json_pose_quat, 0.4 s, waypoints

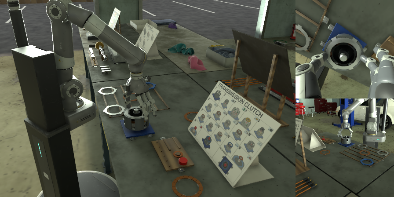R 233 -319 967, 0 0 -100, -7 -100 0, 100, tips 0 -64 176, 30 94 176, 0 60 178, -30 95 176. Base. Camera -612 -1086 1601, 69 57 -45, 64 -77 0
{"arm": {"position": [0.233, -0.319, 0.967], "rotation": [0.002, -0.999, 0.034, 0.001], "gripper": 0.100, "thumb": [0.000, -0.064, 0.176], "index": [0.030, 0.094, 0.176], "middle": [0.000, 0.060, 0.178], "ring": [-0.030, 0.095, 0.176]}, "base": [0.000, 0.000, 0.000]}

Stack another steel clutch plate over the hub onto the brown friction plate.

{"arm": {"position": [0.233, -0.319, 0.960], "gripper": 0.085, "thumb": [0.000, -0.054, 0.177], "middle": [0.000, 0.046, 0.178]}, "base": [0.000, 0.000, 0.001]}
